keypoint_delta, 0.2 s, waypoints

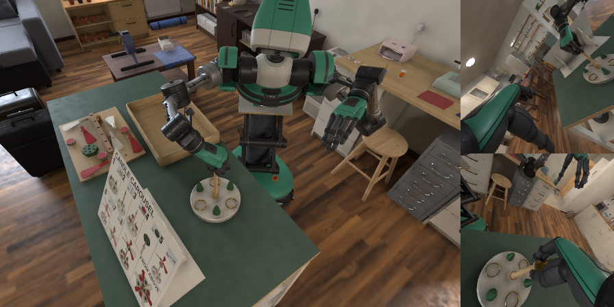R -32 642 505, -2 100 -1, 100 2 -3, 7, tips 15 35 125, 24 57 125, 7 56 125, -10 43 57, -21 42 52. L 330 525 537, -9 90 -42, 70 35 62, 96, tips 15 12 123, 21 -106 124, 4 -106 125, -13 -107 122, -28 -104 102. Base. Camera 834, 2 74 67, 100 -2 0

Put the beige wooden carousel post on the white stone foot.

R497501499508499501494499501t502509498i499494498m500499500r500500500l500500500 L500500500i500500500m500500500 B500500500
